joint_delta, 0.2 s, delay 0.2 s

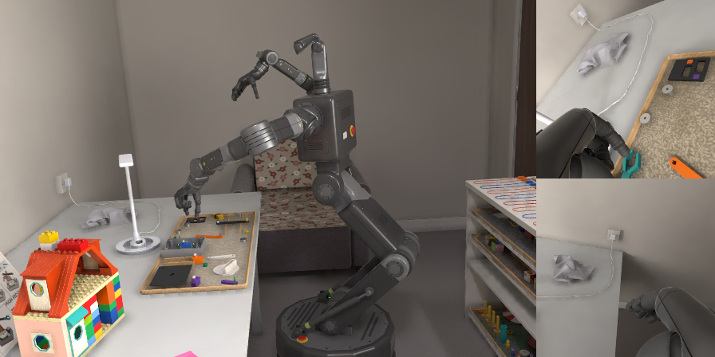R joints 105 61 -63 102 -82 83 -133, 461 -226 478, -5 41 -91, 99 12 0, 96, tips 15 -12 123, 21 106 124, 4 106 125, -13 107 122, -28 104 102. L joints 35 92 -56 112 78 -30 10, 400 418 115, 1 -4 -100, -96 27 -2, 20, tips 15 -22 124, 15 -72 125, 6 -43 73, -10 -40 65, -22 -40 59. Torso joints 285. Base. Camera -648 1992 696, 41 -88 -24, -91 -40 -7

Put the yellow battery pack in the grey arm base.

L524436531492625425257501t500500500i500500500m500499501r500500500l500500500
